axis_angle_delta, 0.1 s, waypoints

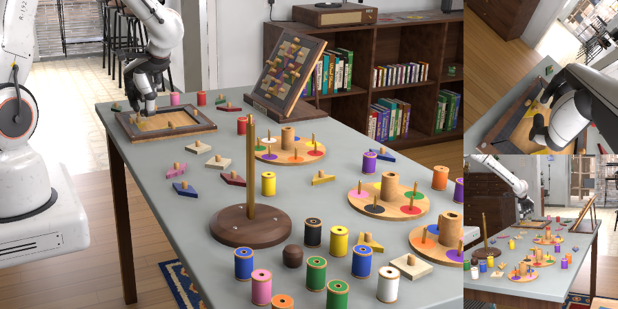R 423 395 802, 0 5 -100, -14 99 5, 14, tips 24 42 155, 24 91 157, 9 62 102, -14 57 90, -31 56 81. Base. Camera 75 -1003 1246, 38 85 -37, 91 -41 -1

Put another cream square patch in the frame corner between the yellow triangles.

position: 2.2 -5.5 0.1; rotation: 0.02 0.10 -0.99 4.6; gripper: 1.4; thumb: 0.0 0.0 0.0; index: 0.0 0.0 0.0; middle: -0.1 0.0 0.2; ring: 0.0 0.1 0.3; little: 0.1 -0.1 0.3
base: 0.0 0.1 0.0
